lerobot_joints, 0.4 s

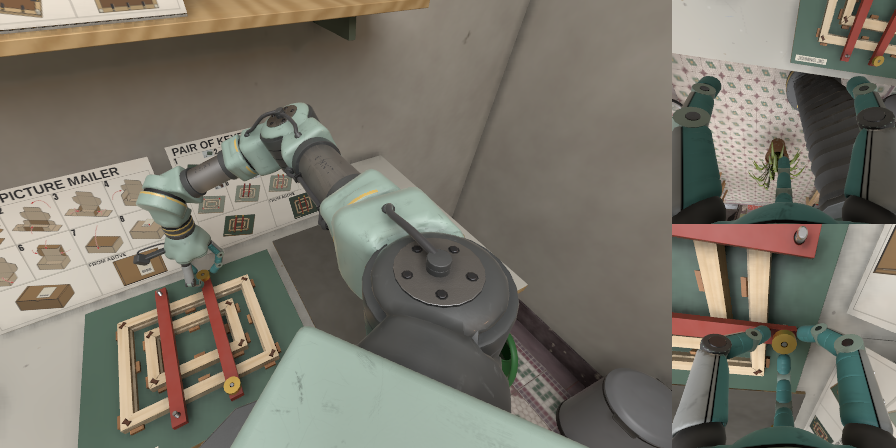R joints 83 48 -109 79 -113 77 -108, 540 -357 73, 1 0 -100, 49 -87 0, 36, tips 0 -26 146, 23 13 146, -23 13 147. L joints 109 27 -94 108 -108 109 -45, 444 85 345, 0 0 -100, 0 -100 0, 142, tips 0 82 147, 71 -41 147, -71 -41 147. Torso joints 506. Base. Head -65 44. Camera 62 -76 685, 29 -65 -70, -91 -42 0
{"right_j1.pos": 82.9, "right_j2.pos": 47.5, "right_j3.pos": -108.8, "right_j4.pos": 79.4, "right_j5.pos": -112.6, "right_j6.pos": 76.8, "right_j7.pos": -108.1, "right_grip.pos": 26, "right_thumb_x.pos": 0.0, "right_thumb_y.pos": -26.1, "right_thumb_z.pos": 146.3, "right_index_x.pos": 22.7, "right_index_y.pos": 12.6, "right_index_z.pos": 146.1, "right_middle_x.pos": -23.1, "right_middle_y.pos": 13.2, "right_middle_z.pos": 146.7, "left_j1.pos": 108.7, "left_j2.pos": 26.9, "left_j3.pos": -93.8, "left_j4.pos": 107.7, "left_j5.pos": -107.8, "left_j6.pos": 108.8, "left_j7.pos": -44.7, "left_grip.pos": 100, "left_thumb_x.pos": 0.0, "left_thumb_y.pos": 82.0, "left_thumb_z.pos": 146.6, "left_index_x.pos": 71.1, "left_index_y.pos": -41.0, "left_index_z.pos": 146.5, "left_middle_x.pos": -71.1, "left_middle_y.pos": -41.0, "left_middle_z.pos": 146.5, "t1.pos": 506.3, "forward.pos": 0.0, "left.pos": 0.0, "turn_left.pos": 0.0, "pan.pos": -65.4, "tilt.pos": 44.2}

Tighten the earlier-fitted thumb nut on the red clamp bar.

{"right_j1.pos": 82.7, "right_j2.pos": 47.6, "right_j3.pos": -108.7, "right_j4.pos": 79.3, "right_j5.pos": -112.6, "right_j6.pos": 76.7, "right_j7.pos": -107.7, "right_grip.pos": 22, "right_thumb_x.pos": 0.0, "right_thumb_y.pos": -22.1, "right_thumb_z.pos": 146.3, "right_index_x.pos": 18.7, "right_index_y.pos": 10.6, "right_index_z.pos": 146.1, "right_middle_x.pos": -18.1, "right_middle_y.pos": 11.2, "right_middle_z.pos": 146.7, "left_j1.pos": 108.7, "left_j2.pos": 26.9, "left_j3.pos": -93.8, "left_j4.pos": 107.7, "left_j5.pos": -107.8, "left_j6.pos": 108.8, "left_j7.pos": -44.7, "left_grip.pos": 100, "left_thumb_x.pos": 0.0, "left_thumb_y.pos": 82.0, "left_thumb_z.pos": 146.6, "left_index_x.pos": 71.1, "left_index_y.pos": -41.0, "left_index_z.pos": 146.5, "left_middle_x.pos": -71.1, "left_middle_y.pos": -41.0, "left_middle_z.pos": 146.5, "t1.pos": 506.3, "forward.pos": 0.1, "left.pos": -0.1, "turn_left.pos": 0.0, "pan.pos": -65.4, "tilt.pos": 44.2}
